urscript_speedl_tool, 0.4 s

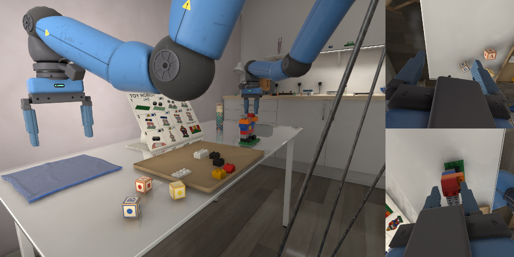R 304 125 1097, 0 100 0, 78 0 -62, 41. L -289 93 453, 0 100 0, 71 0 70, 94. Base. Camera 276, 0 19 98, 100 3 0

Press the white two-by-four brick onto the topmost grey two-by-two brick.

speedl(in_tool([-0.173, -0.021, -0.052, 0.00, 0.00, -0.02]), a=5) # right
rq_move(143) # right
speedl(in_tool([0.000, 0.000, 0.000, 0.00, 0.00, 0.00]), a=5) # left
rq_move(0) # left
set_base([0.000, 0.000, 0.000])
